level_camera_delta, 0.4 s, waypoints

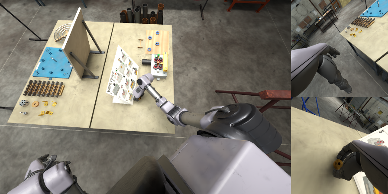R -53 825 267, 1 100 0, -75 0 -66, 38, tips 15 20 124, 23 73 125, 5 73 125, -11 40 66, -27 37 59. L -441 554 -147, 0 100 0, 99 0 -17, 96, tips 15 12 123, 26 -105 124, 5 -106 125, -16 -106 122, -40 -102 103. Base. Camera 842, 0 95 32, 100 0 0

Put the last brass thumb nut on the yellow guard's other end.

R500501500500500500492t500505500i500496500m500496500r500500500l500501499 L500500500500500500500
